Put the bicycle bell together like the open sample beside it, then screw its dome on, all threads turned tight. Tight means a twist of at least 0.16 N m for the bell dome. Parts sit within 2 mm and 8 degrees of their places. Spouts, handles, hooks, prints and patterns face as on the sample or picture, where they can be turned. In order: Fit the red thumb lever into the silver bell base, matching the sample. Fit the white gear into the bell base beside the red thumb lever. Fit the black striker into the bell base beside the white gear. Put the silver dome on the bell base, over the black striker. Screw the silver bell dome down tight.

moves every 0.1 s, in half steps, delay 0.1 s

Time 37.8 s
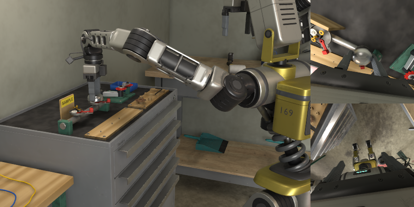C517 R578540606500600500581500559110e645508621 L447596578500600500520500598057e492539522

L500502500502612500500
L500502498502612500500
L500502498502612500500
L498502498500612498500
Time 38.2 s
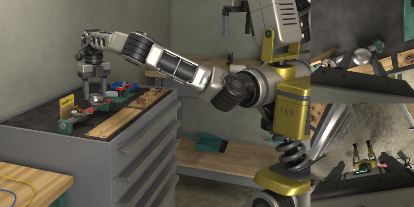C517 R578540606500600500581500559110e645508621 L447596578499600500586500551057e490542521

L498502498500610500500
L498502498500610500500
L498502498500612500500
L498502498500612500500
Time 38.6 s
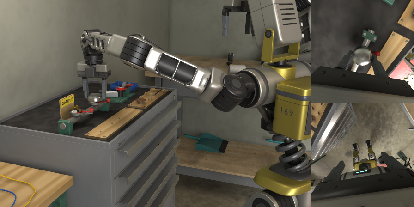C517 R578540606500600500581500559110e645508621 L447596578500600501596500473057e489544520

L496502498500610502500
L496502498500610502500
L496502498500612502500
L496502498500612502500
